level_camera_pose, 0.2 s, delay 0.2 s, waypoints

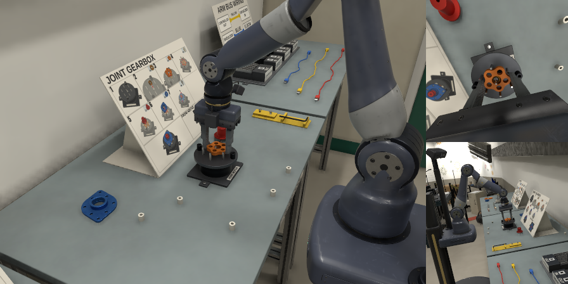R 11 503 832, -1 100 1, 91 1 -41, 56. Base. Camera 584, 0 51 86, 100 0 0
R503626458499600501591501459056 B500500500

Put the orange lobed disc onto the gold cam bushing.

R503626457499600501591501458046
